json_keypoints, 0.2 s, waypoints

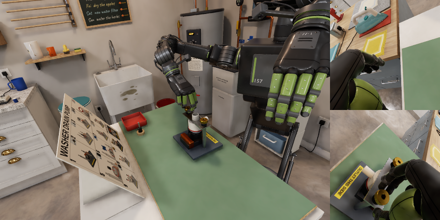R 418 -223 158, 1 1 -100, 30 96 1, 31, tips 15 24 124, 24 70 125, 6 70 125, -10 40 66, -22 40 58. L 526 93 305, 0 0 -100, -100 0 0, 96, tips 15 12 123, 21 -106 124, 4 -106 125, -13 -107 122, -28 -104 102. Base. Camera 911 131 496, -62 -61 -49, -64 76 -12
{"right": {"points": [417.0, -223.8, 277.7, 410.7, -247.4, 157.5, 425.7, -198.9, 157.9], "thumb": [14.9, 23.8, 124.2], "index": [23.6, 69.7, 125.4], "middle": [5.8, 69.5, 124.9], "ring": [-9.8, 40.2, 65.8], "little": [-21.7, 40.0, 58.1]}, "left": {"points": [525.8, 93.1, 425.1, 467.5, 93.3, 305.2, 583.5, 93.3, 304.9], "thumb": [15.0, 12.0, 123.1], "index": [21.1, -105.6, 124.2], "middle": [4.0, -106.2, 125.3], "ring": [-12.6, -106.9, 121.5], "little": [-28.2, -104.4, 102.2]}, "base": [0.0, 0.0, 0.000]}

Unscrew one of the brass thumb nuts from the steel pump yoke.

{"right": {"points": [416.3, -222.5, 277.8, 401.6, -240.8, 157.5, 433.4, -201.5, 158.2], "thumb": [14.6, 23.8, 124.2], "index": [23.5, 69.9, 125.4], "middle": [5.8, 70.0, 124.9], "ring": [-9.8, 40.3, 65.9], "little": [-21.6, 40.0, 58.1]}, "left": {"points": [526.4, 93.8, 424.4, 468.2, 94.0, 304.5, 584.2, 94.0, 304.4]}}
